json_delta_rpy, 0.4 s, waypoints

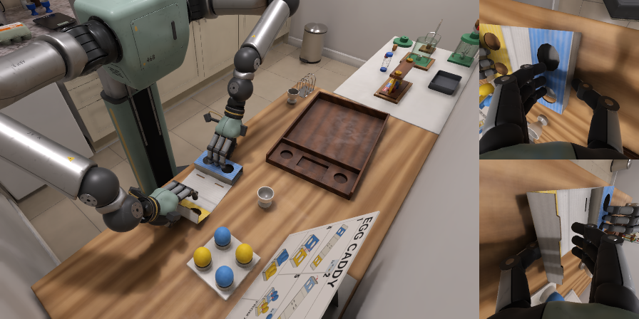R 462 -320 915, -4 69 -72, -5 72 69, 39, tips 0 -28 145, 23 28 147, 0 29 147, -23 28 147. L 451 -120 914, 2 -48 -88, -4 87 -48, 41, tips 0 30 145, 23 -29 147, 0 -29 147, -23 -28 146. Base. Camera 845 -617 1579, -38 58 -72, 83 55 0

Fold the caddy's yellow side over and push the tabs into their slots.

{"right": {"position": {"x": -2.6, "y": 46.9, "z": 4.9}, "rotation": {"roll": -1.6, "pitch": -0.1, "yaw": 0.0}, "grip": 0.32, "thumb": {"thumb_x": 0.0, "thumb_y": -1.9, "thumb_z": 0.0}, "index": {"index_x": 0.0, "index_y": 0.3, "index_z": -0.2}, "middle": {"middle_x": 0.0, "middle_y": 0.0, "middle_z": 0.1}, "ring": {"ring_x": 0.0, "ring_y": 0.5, "ring_z": 0.3}}, "left": {"position": {"x": 0.0, "y": 0.6, "z": -5.0}, "rotation": {"roll": 0.7, "pitch": 0.1, "yaw": 0.1}, "grip": 0.31, "thumb": {"thumb_x": 0.0, "thumb_y": 0.1, "thumb_z": 0.0}, "index": {"index_x": 0.0, "index_y": 1.3, "index_z": 0.1}, "middle": {"middle_x": 0.0, "middle_y": 1.7, "middle_z": 0.2}, "ring": {"ring_x": 0.0, "ring_y": 0.2, "ring_z": 0.4}}, "base": {"forward": 0.0, "left": -0.1, "turn_left": 0.0}}
